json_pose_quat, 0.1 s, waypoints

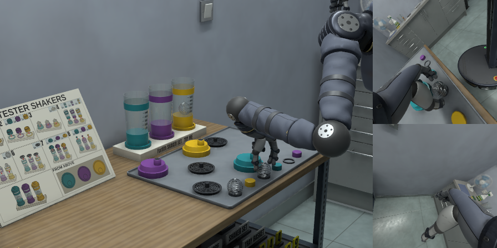R 589 -31 449, 0 0 -100, 100 0 0, 96, tips 15 -12 123, 21 106 124, 4 106 125, -13 107 122, -28 104 102. L 162 402 50, -1 -1 -100, -50 87 0, 58, tips 15 -11 124, 23 -83 126, 7 -83 125, -10 -40 66, -21 -39 60. Base. Camera -1439 1007 738, 93 -21 -31, -22 -98 0
{"right": {"position": [0.589, -0.031, 0.449], "rotation": [0.000, 0.707, 0.707, 0.000], "gripper": 0.096, "thumb": [0.015, -0.012, 0.123], "index": [0.021, 0.106, 0.124], "middle": [0.004, 0.106, 0.125], "ring": [-0.013, 0.107, 0.122], "little": [-0.028, 0.104, 0.102]}, "left": {"position": [0.162, 0.402, 0.050], "rotation": [0.004, 0.259, -0.966, 0.003], "gripper": 0.058, "thumb": [0.015, -0.011, 0.124], "index": [0.023, -0.083, 0.126], "middle": [0.007, -0.083, 0.125], "ring": [-0.010, -0.040, 0.066], "little": [-0.021, -0.039, 0.060]}, "base": [0.000, 0.000, 0.000]}

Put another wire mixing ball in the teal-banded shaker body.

{"left": {"position": [0.162, 0.403, 0.037], "rotation": [0.003, 0.259, -0.966, 0.002], "gripper": 0.039, "thumb": [0.015, -0.019, 0.124], "index": [0.023, -0.076, 0.126], "middle": [0.007, -0.077, 0.125], "ring": [-0.010, -0.040, 0.065]}}
